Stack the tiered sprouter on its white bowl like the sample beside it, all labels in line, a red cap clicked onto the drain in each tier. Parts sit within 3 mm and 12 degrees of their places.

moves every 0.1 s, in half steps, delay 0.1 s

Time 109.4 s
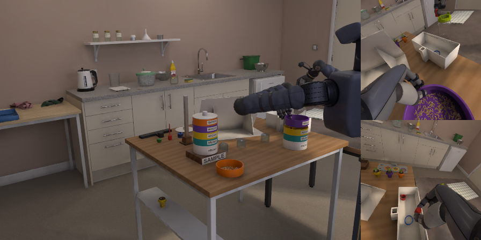C516 R687599747466594498494500600003t515532624i516557625m507545562r490543556l478542551e769593690 L659625692534594498520491402000t516459624i521447626m505449624r488454621l472451610e579590627

L500512500i498522489r500501499
L500512498
L498510498
L498508500r501503499
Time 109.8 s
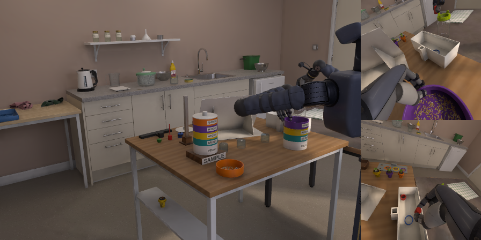C516 R687599747466594498494500600003t515532624i516557625m507545562r490543556l478542551e769593690 L659628692534594498519491402000t516460624i522448625m505448625r487453621l472451610e579592627

L500504500
hold
hold
hold
Lt501484494i498511496m500504498r500501499
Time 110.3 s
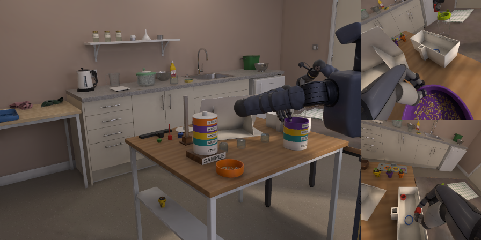C516 R687599747466594498494500600003t515532624i516557625m507545562r490543556l478542551e769593690 L659628692533594498519491402000t516460624i522448625m505448625r488453621l472451610e579592627

Lt500501500i500501500m500501500r500501500
Rt502512497i502489497 Lt500501500i500499500m500499500r500498500l500498500
Lt500502500i500497500m500497500r500497500l500497500
Lt500502500i500496500m500496500r500496500l500496500
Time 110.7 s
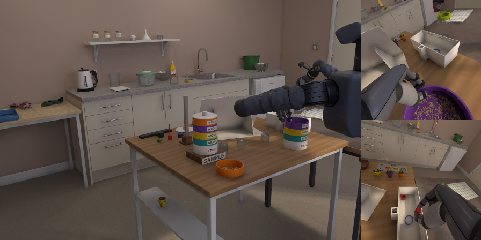C516 R687599747466594498494500600003t515533624i516558626m507545562r490543556l478542551e769593690 L659628692534594498519491402002t516463624i522445626m505447625r487452621l472449610e579592627

Ri502487496 Lt500507500i500491500m500492500r500488500l500488501
Lt500515500i500485500m500488500r499476502l500478500
Lt499512500m499487500r500481500l500482499
Li499493500m499490501r501491499
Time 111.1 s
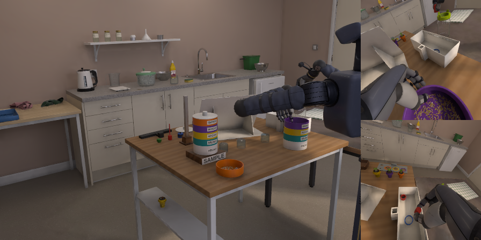C516 R687599747466594498494500600003t516533624i516558626m507545562r490543556l478542551e769593690 L659628692534594498519491402027t516475624i522431626m505434625r487430622l472429610e579592627

Lr501498499
Lt500501500
hold
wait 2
L500494500
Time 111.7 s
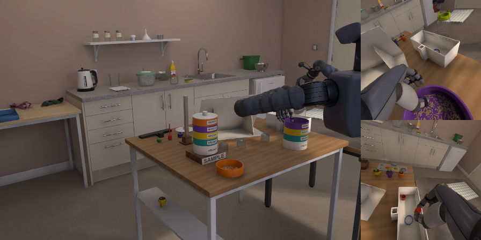C516 R687599747466594498494500600003t516533624i516558626m507545562r490543556l478542551e769593690 L659628692534594498519491402033t515477624i521430626m504429626r488429621l472427609e579592627

L500482500
R493504480500494500500 L500468500
R477514447500484500500 L500458498
R466522420502478500500 L488444499500494500500
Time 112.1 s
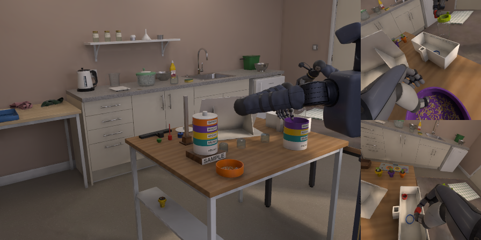C516 R685600742466594496489500599003t516533624i516558626m507545562r490543556l478542551e769595689 L659622692534594498520491402033t515477624i521430626m504429626r488429621l472427609e579589628

R461522408502478500500 L468428498498482500500
R459522406502480500500 L443432487496472500500
R457522404500482500500 L422454470494470498500
R457524404500482500500 L407476455494470498500e454472424
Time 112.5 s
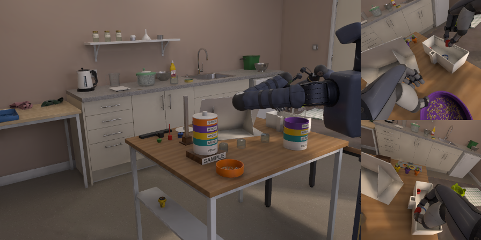C516 R677605722466594493474498597003t516533624i516558626m507545562r490543556l478542551e768601687 L648609689534594502536488408033t515477624i521430626m504429626r488429621l472427609e574583623

R457524404500482500500 L405488447496470498500
R459522404500484500500 L407494443496470498500
R459524404500484500500e474518495 L409502441496472500500
R459524406500482500500 L411506441498472500500
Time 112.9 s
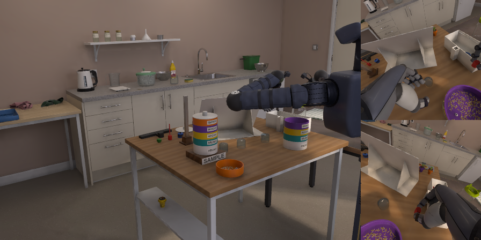C516 R667610701468594489462497593003t516533624i516558626m507545562r490543556l478542551e763606685 L627608677534594507556486418033t515477624i521430626m504429626r488429621l472427609e565578602

R459524406500482500500 L413510439498472498500
R459526408500480500500 L412512437498474500500
R461528412502476502500 L412514437498474500500
R472524435502478502500 L416516434498472500500
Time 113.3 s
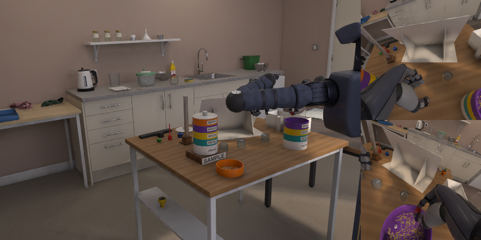C516 R659616681469594485448496586003t516533624i516558626m507545562r490543556l478542551e756611683 L608610664533594513571484431033t515477624i521430626m504429626r488429621l472427609e563572576

R488512471 L418516434498472500500
L420518432500472500500
R502500500498500500500 L420522432500472500500e538458396
L420522430500472502500e543466406
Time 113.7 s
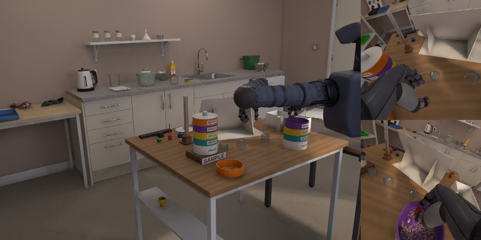C516 R657618677470594484444496583003t516533624i516558626m507545562r490543556l478542551e755612683 L590614650530594519584484448033t515477624i521430626m504429626r488429621l472427609e569562551

L422524428500472502500
Rt503512496i502487495 L426526426500472502500
L428528426500472502500
R500500502 L428528426498472502500
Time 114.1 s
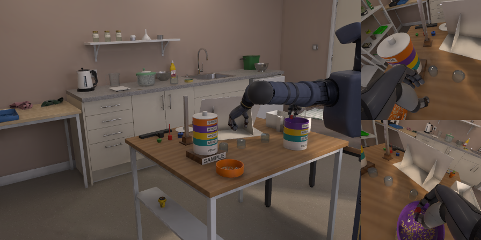C516 R657618677470594484444497583003t516532624i516557626m507545562r490543556l478542551e755612683 L576619636525594525592485464033t515477624i521430626m504429626r488429621l472427609e577557538

L430530424498472502500
L434532421500472502500
L438534421500472502500e540492460
L440536419500470504500
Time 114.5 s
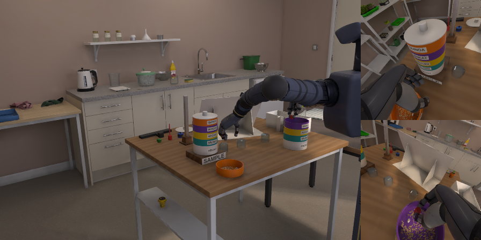C516 R657618677470594484444497583003t517532624i517557626m507545562r490543556l478542551e755612683 L559627618517594529598486487033t515477624i521430626m504429626r488429621l472427609e589550525

L442540419500470504500
Rt501511497i501488496 L446544419498470504500
L452548420498468504500
L462554430498464504500
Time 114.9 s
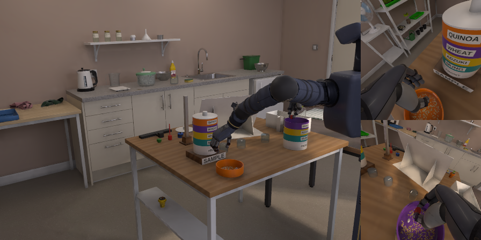C516 R657618677470594484444497583003t517532624i516557626m507545562r490543556l478542551e755612683 L547637600508594532599489510033t515477624i521430626m504429626r488429621l472427609e594551520

L475560445498462502500
L488550467498472502500
L495524486500486502500
hold
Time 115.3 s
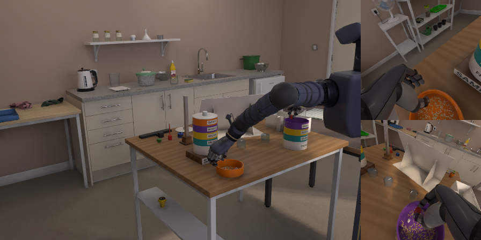C516 R657618677470594484444497583004t517532624i516557626m507545562r490543556l478542551e755612683 L543646592500594533595490529033t515477624i521430626m504429626r488429621l472427609e593557520

hold
hold
hold
R499512484504500500500 L500520502t500501500i500498499m500499499r500499500l501499500
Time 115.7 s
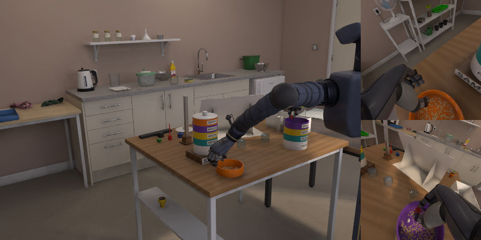C516 R657618677470594484444497583004t517532624i516557626m507545562r490543556l478542551e755612683 L543646592499594533595490529033t515477624i521430626m504429626r488429621l472427609e593557520

R498524472506500498500 L502538502
R499526474 L502544500i500499500m500499500
R497520484 L500540498
R500516492t500512497 L500532500
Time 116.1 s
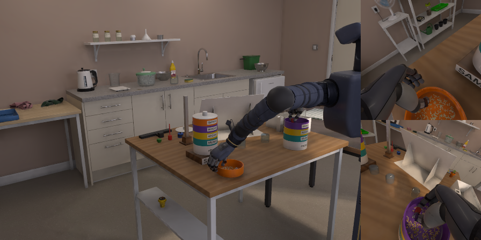C516 R657623672471595486444495583004t517532624i516557626m507545562r490543556l478542551e754615681 L543655592500594533595490529035t515478624i521428626m504428625r488428621l473426609e590561522

R500514498 L502522500e494518504
R502512500502500500500 L502510502
R502514500e508500500
R500516500
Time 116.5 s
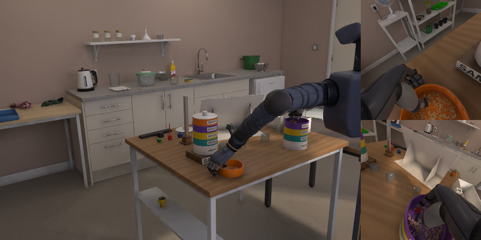C516 R657626672471595487444494583003t515532624i516557626m507545562r490543556l478542551e755616680 L543658592500594533595490529035t515478624i521428626m504428625r488428621l473426609e589563522

R500518502
R500516500 L500500500
R500512500
R502510500
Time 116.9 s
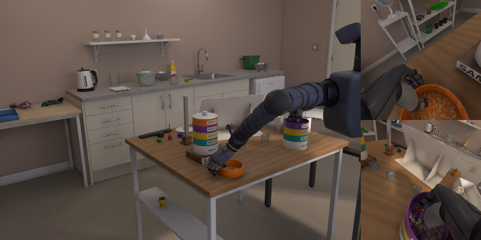C516 R657629672471595487444494583003t516532624i516557626m507545562r490543556l478542551e756617679 L543658592500594533595490529035t515478624i521428626m504428625r488428621l473426609e589563522

R502512500
L500500500
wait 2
R500504500t500506499i501493498 Lt500495500i500506500m500505500r500505500l500505500
R500502500t499500500i500500501
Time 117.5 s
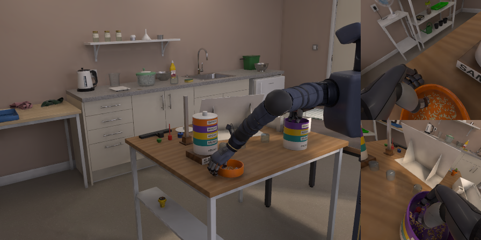C516 R657629672470595487444494583003t516533624i516557626m507545562r490543556l478542551e757618679 L543658592499594533595490529035t515478624i521428626m504428625r488428621l473426609e589563522

R500502500t500499500i500501500 Lt500495500i500506500m500505500r500505500l500505500
Rt500497499i500502499 Lt500496500i500506500m500505500r500505500l500505500
Rt500496500i499503499 Lt500496500i500506500m500505500r500505500l500505500
R500498500t500493500i499509499m500500502r500499502l500499501 Lt500496500i500506500m500505500r500505500l500505500
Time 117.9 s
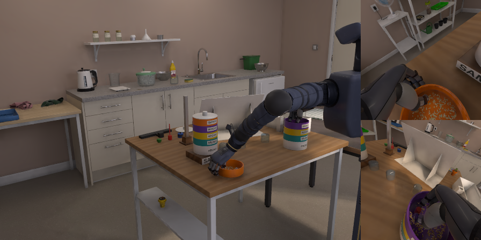C516 R657629672471595487444494583007t516530624i516560626m507545562r490543556l478542551e756618679 L543658592500594533595490529021t515472624i521437626m504435626r488435622l473433609e589563522

R500488500t500496500m500499507r500496503l500498504 Lt500496500i500506500m500505500r500505500l500504500
R500476500t500499500i500504500m500499505r500499505l500499503 Lt500496500i500506500m500505500r500505500l500504500
R500460500t499501500m499499507r500499503l501499505 Lt500496500i500507500m500505500r500505500l500505500
R500446504500502500500m499500505r500500506 Lt500496500i500507499m500506500r500505500l500505500
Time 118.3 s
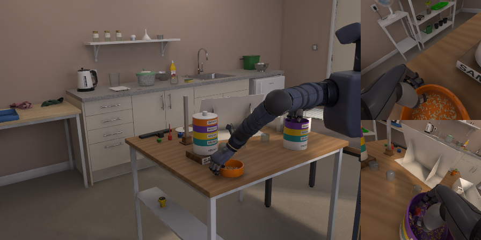C516 R657626672471595487444494583015t516526624i515568626m507544568r490541560l478540554e755616680 L543658592499594533595490529009t515467624i521444626m504442626r488442622l473439609e589563522

R501442520498514500500m500500505l501499504 Lt500496500m500506500r500505500l500505500
R502446540498528500500r500500504l500500502 Lt500495500m500506499r500505500l500505500
R503450562498534500500m500500502l500500502e477464519 Lt500494498i499504499m500501499r500508500l500508500
R502452580498532500500l500500501 Lt501483493i499510496m500502498
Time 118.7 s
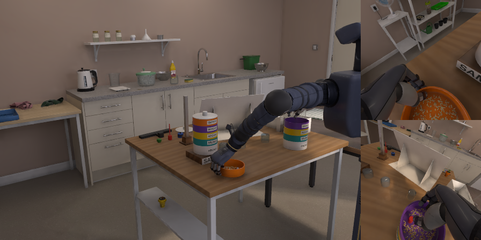C516 R657614678469595490456495590014t515526624i515567626m507543573r490540565l479539559e749609684 L543658592499594533595490529000t515463625i521448626m504448625r488448622l472446609e589563522

R503454588498530500500 Lt503474487i498516492m500505496
R503458590498530500500e499442526 L500498500t504472486i498518491m500507496r501505498
R503460592500530500500e504436528 L500490500t503472487i496518492r501506497
R505460594500528500500 L500480500
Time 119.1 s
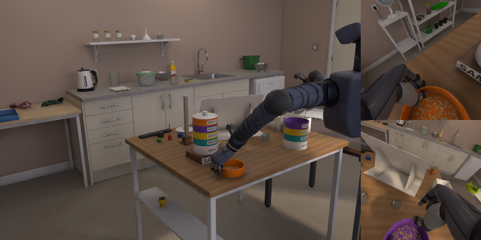C516 R657605697467594496478497597014t515526624i515567626m506543574r490541566l479539560e748598689 L543658592499595533595490529000t516461623i523450625m504449624r487452622l472451609e589563522

R505460592498528500500 L502466500i497519491r501504498
R503460592500528500500e493442516 L504452506500502500500
R503462592500528502500e495434516 L514442531500512500500t504470485i498520490
R505462592500528502500e497428514 L523440555500520498500t504469484i498521490
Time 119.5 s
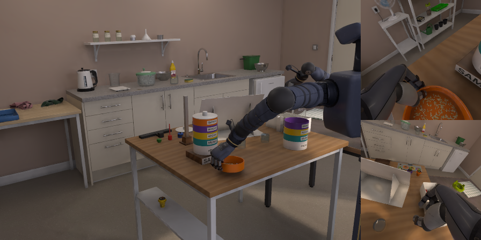C516 R658596718467594502499498600014t515526624i515567626m506543574r490541566l479539560e746587692 L543649593500595533596491528000t515461624i521449626m504450624r488454621l472451609e591559521

R503462592500528502500e482438509 L518462543500516498500
R503462592500530500500e470448504 L507488516i498521489
R501462588500532500500 L500498502500500500500
R501460584500532502500
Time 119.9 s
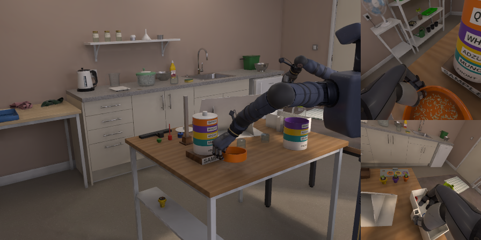C516 R659588738468594507520499598014t515526624i515567626m506543574r490541566l479539560e740575693 L546643601503595532598490519000t515461624i522450626m504450624r488453621l472451609e591557522

R502468570500534502500
R503478552500532502500 L500500500
R500488528500520500500
R500496508502508500500
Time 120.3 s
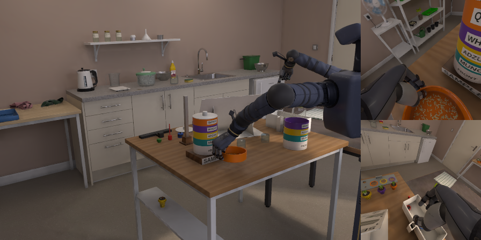C516 R659582752469594514542501591014t515526624i515567626m506543574r490541566l479539560e731568691 L546643601503595532598490520000t515461624i522449625m504450624r488453621l472451609e591557522

hold
hold
R508496498498486492500 L509460518500512500500
R516490493493472486500 L516422535502522498500
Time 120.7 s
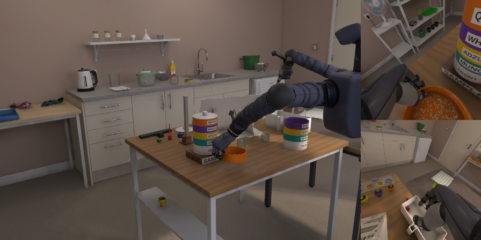C516 R659581752469594515544500590014t515526624i515567626m506543574r490541566l479539560e731568692 L546643601503595532598490520000t515461624i522449625m504450624r488453621l472451609e591557522

R529484486493466484500 L525414555502526498500
R539482482495466482500 L532426568500526500500i497521489m501505498r501504498
R543478480497466482500 L536436578500526500500
R545476476497466482500 L536444582502524498500
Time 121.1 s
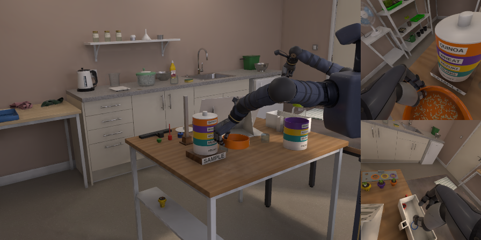C516 R666578749480598504519500598014t515526624i515567626m506543574r490541566l479539560e740566693 L552625613509595531600490500000t515461624i522449625m504449624r488453622l472451609e590552524

R549476471497466480500e552486505 L544450582502524498500
R553474471499466480500e550480505 L550454579502524498500
R555474471499466482500 L556456577502524500500e455528549
R555474471501466482500 L562460577502524500500
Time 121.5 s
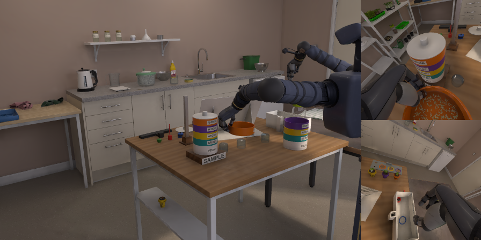C516 R677573743494600500494499600014t515526624i515567626m506543574r490541566l479539560e751563694 L562614631516594530598489482000t515461624i522449625m504449624r488453622l472451609e580555533

R554474469503466482500 L568464574502524498500
R554472469503468482500 L570466572500524498500
R554474469503468482500 L574470570500524498500
R552474469505466482500 L578472566502522498500
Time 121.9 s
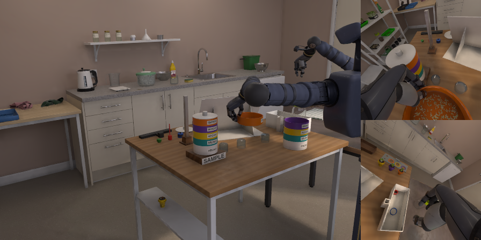C516 R689567736507600503469499595014t515526624i515567626m506543574r490541566l479539560e762561694 L577607647521594526593489464000t515461624i522449625m504449624r488453622l472451609e570561548

R551476471507466484500e557476489 L582476564502522500500
R549476471507466484500e561468485 L585478561500522500500i497522489m500504498
R547478473509466483500 L587482557500522498500
R541482476509466485500 L589486555500522498500
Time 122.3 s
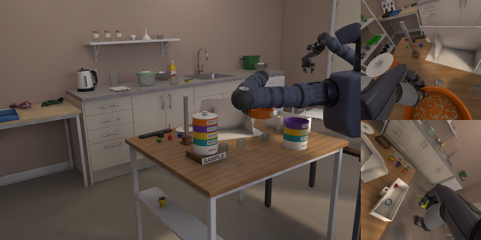C516 R701562730518598512446500584014t515526624i515567626m506543574r490541566l479539560e774557691 L596602660526594523586489450000t515461624i521449626m504449624r488453622l472451609e563570571

R531486480511468485500 L589490555500524498500
R521490485511470487500 L591492553502524498500e504524614
R512494491506480492500 L593500551502524498500e514520611
L593506549500524498500e522522611
